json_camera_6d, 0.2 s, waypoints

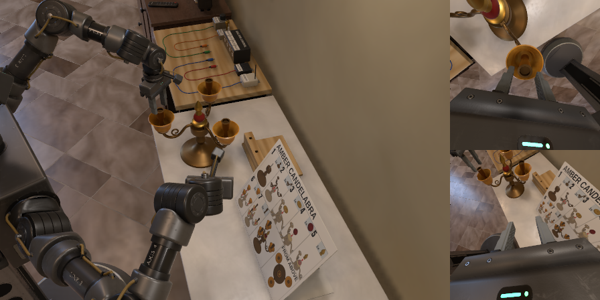R -33 81 1089, 4 -7 100, 100 3 -4, 44. L -229 -152 1459, 1 69 72, -50 63 -60, 44. Base. Camera 1215, -1 -69 -72
{"right": {"position": [-0.033, 0.081, 1.089], "rotation": [0.029, -0.997, -0.075, 0.999, 0.032, -0.036], "gripper": 0.044}, "left": {"position": [-0.229, -0.152, 1.459], "rotation": [0.866, 0.354, -0.354, -0.500, 0.626, -0.598], "gripper": 0.044}, "base": [0.000, 0.000, 0.000]}

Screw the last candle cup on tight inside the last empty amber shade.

{"right": {"position": [-0.033, 0.080, 1.089], "rotation": [0.029, -0.997, -0.075, 0.999, 0.032, -0.036], "gripper": 0.044}, "left": {"position": [-0.249, -0.182, 1.450], "rotation": [0.901, 0.274, -0.336, -0.431, 0.650, -0.626], "gripper": 0.054}, "base": [0.000, 0.000, 0.000]}
